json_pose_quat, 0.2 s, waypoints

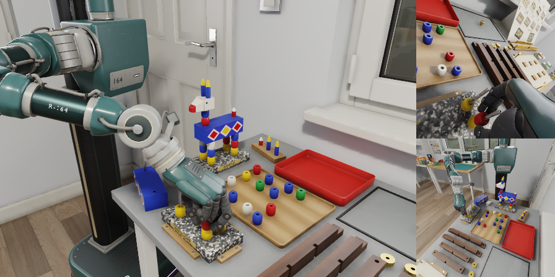R 589 -237 65, 1 1 -100, 93 36 1, 19, tips 15 29 124, 23 64 125, 6 63 126, -10 42 56, -22 42 51. Camera 876 -627 457, -53 74 -41, 82 58 -1
{"arm": {"position": [0.589, -0.237, 0.065], "rotation": [0.001, -0.565, -0.825, -0.008], "gripper": 0.019, "thumb": [0.015, 0.029, 0.124], "index": [0.023, 0.064, 0.125], "middle": [0.006, 0.063, 0.126], "ring": [-0.010, 0.042, 0.056], "little": [-0.022, 0.042, 0.051]}}

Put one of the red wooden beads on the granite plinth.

{"arm": {"position": [0.589, -0.237, 0.066], "rotation": [0.001, -0.564, -0.826, -0.007], "gripper": 0.026, "thumb": [0.015, 0.026, 0.124], "index": [0.023, 0.067, 0.125], "middle": [0.006, 0.068, 0.126], "ring": [-0.010, 0.042, 0.058], "little": [-0.022, 0.041, 0.052]}}
